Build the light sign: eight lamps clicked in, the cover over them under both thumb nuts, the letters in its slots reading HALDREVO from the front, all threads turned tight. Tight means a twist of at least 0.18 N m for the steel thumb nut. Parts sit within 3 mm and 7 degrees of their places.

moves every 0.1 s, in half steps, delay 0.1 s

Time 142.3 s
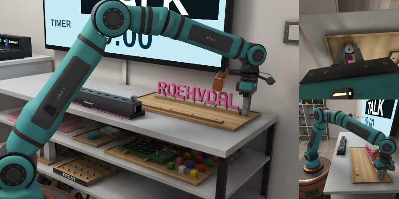C515 R596604586500600500456500410024

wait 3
R500480500
R500460500
R500434500
R497416500
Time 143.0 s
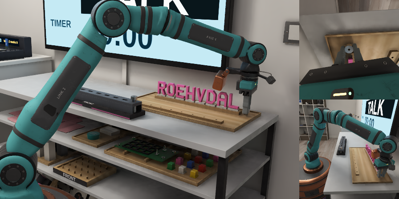C515 R596602586500600500456500410024

R497408500
R493408502500498500500
R468424510500492500500
R439442519498486499500
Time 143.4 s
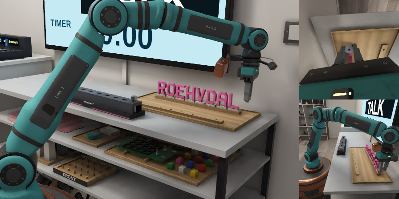C515 R596588586500600500456500410024

R410460529498478499500
R395474534500474500500
R384482538500472500500
R378488538500472500500
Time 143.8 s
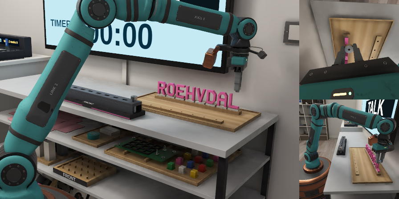C515 R581580590500600500468500405024

R371488540500470500500
R370490542502468501500
R366492543502468501500
R363494544502466501500
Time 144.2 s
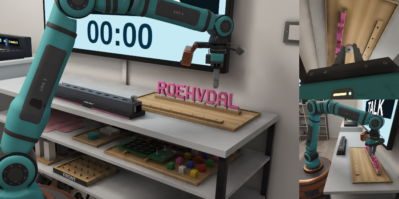C515 R563579596501600500483500401024

R357494544499466502500
R355494544499466502500
R352494547499464502500
R349494548502464501500
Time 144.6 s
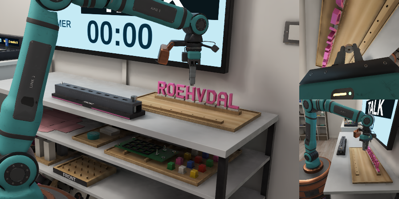C515 R540578603501600500503500400024

R346496548502462501500
R344496548502462501500
R341496551502462501500
R340496553502462501500
